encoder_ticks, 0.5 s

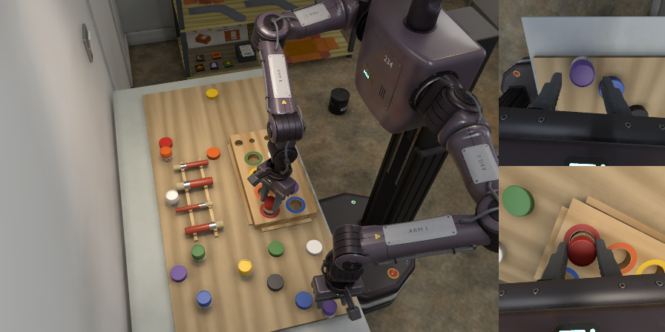R joints 92 -3 -107 81 -68 -4 149, 463 106 82, 15 8 -99, 43 -90 0, 37. L joints 107 77 -125 100 -71 1 12, 416 434 77, 0 0 -100, 99 -17 0, 53. Torso joints 783. Base. Camera 758 803 1204, -20 -59 -78, -95 31 0
3089,2009,828,2965,1276,2001,3741,37,3264,2919,622,3184,1242,2054,2189,53,783,0,0,2048

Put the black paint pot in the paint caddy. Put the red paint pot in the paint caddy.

3063,2001,811,2942,1297,1986,3727,0,3222,2902,614,3162,1291,2049,2185,53,783,0,0,2048
